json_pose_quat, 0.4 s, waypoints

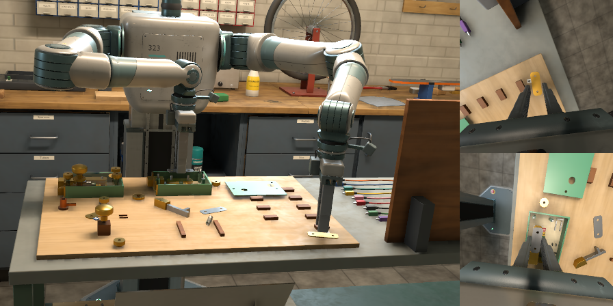R 407 -6 948, 0 0 -100, 100 0 0, 25. L 762 276 923, 0 0 -100, 96 -27 0, 32. Base. Camera 2021 -291 1481, -93 24 -28, 23 97 7
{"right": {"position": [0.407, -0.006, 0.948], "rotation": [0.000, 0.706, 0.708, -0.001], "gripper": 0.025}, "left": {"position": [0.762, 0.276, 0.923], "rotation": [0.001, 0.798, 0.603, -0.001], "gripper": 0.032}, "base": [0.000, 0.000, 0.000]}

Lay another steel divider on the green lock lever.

{"right": {"position": [0.407, -0.006, 0.942], "rotation": [0.000, 0.706, 0.708, 0.000], "gripper": 0.015}, "left": {"position": [0.762, 0.275, 0.924]}}
